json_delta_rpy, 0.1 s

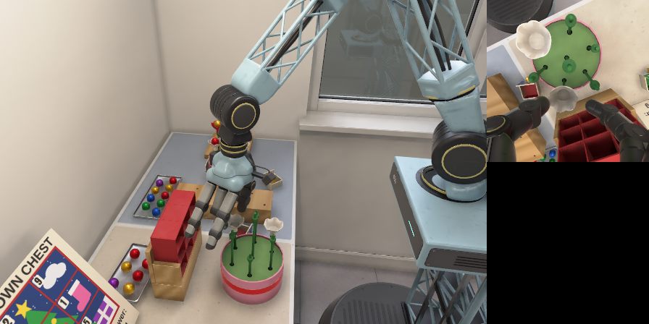R 600 166 203, 2 3 -100, 42 91 3, 51, tips 0 -39 176, 30 124 157, 0 36 178, -30 124 157. Base. Camera 473 820 786, 13 -83 -54, -99 -16 0

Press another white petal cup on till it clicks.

{"arm": {"position": {"x": 3.9, "y": 8.8, "z": -1.6}, "rotation": {"roll": -0.2, "pitch": 0.3, "yaw": 0.0}}}
